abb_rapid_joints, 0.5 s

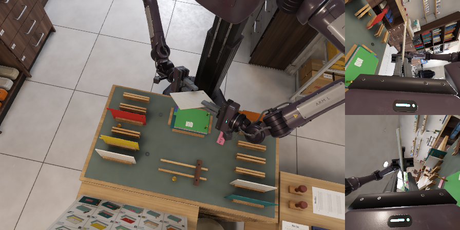R joints 6 25 -63 84 -6 50 -97, 333 121 174, 23 90 37, 44 25 -86, 26. L joints 69 81 -114 105 -8 54 102, 368 195 211, 5 -97 -25, -44 -24 87, 3. Torso joints 905. Base. Camera 770 323 988, -34 -22 -91, -65 76 6
T_ROB_R: MoveAbsJ [6.2,24.7,-62.8,83.8,-6.5,49.8,-96.7], vmax, fine, tool0;
T_ROB_R: g_MoveTo 25.6;
T_ROB_L: MoveAbsJ [69.2,81.2,-113.9,105.5,-8.2,54.0,102.3], vmax, fine, tool0;
T_ROB_L: g_MoveTo 3.1;
Set_torso [904.7];
Set_base [0.0,0.0,0.0];

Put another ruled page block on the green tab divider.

T_ROB_R: MoveAbsJ [6.3,24.7,-62.9,83.7,-6.5,49.6,-96.7], vmax, fine, tool0;
T_ROB_R: g_MoveTo 0.0;
T_ROB_L: MoveAbsJ [69.2,81.2,-113.9,105.5,-8.1,54.1,102.3], vmax, fine, tool0;
T_ROB_L: g_MoveTo 0.0;
Set_base [0.0,-0.1,0.0];
